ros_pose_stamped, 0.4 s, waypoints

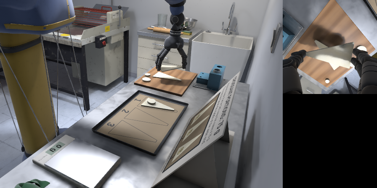R 803 24 105, -1 -1 -100, -91 -41 2, 137, tips 0 -82 177, 15 78 180, -15 77 179. Camera 838 -1182 549, -15 87 -47, 98 19 4
pose: {position: {x: 0.8026, y: 0.0237, z: 0.1048}, orientation: {x: 0.839, y: -0.543, z: -0.003, w: 0.008}}
gripper: {position: 0.1367}
thumb: {thumb_x: 0.0000, thumb_y: -0.0818, thumb_z: 0.1773}
index: {index_x: 0.0152, index_y: 0.0780, index_z: 0.1805}
middle: {middle_x: -0.0152, middle_y: 0.0768, middle_z: 0.1789}

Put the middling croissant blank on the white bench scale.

pose: {position: {x: 0.7602, y: -0.0934, z: 0.1047}, orientation: {x: 0.874, y: -0.486, z: -0.006, w: 0.013}}
gripper: {position: 0.1202}
thumb: {thumb_x: 0.0000, thumb_y: -0.0754, thumb_z: 0.1785}
index: {index_x: 0.0152, index_y: 0.0756, index_z: 0.1805}
middle: {middle_x: -0.0152, middle_y: 0.0694, middle_z: 0.1802}
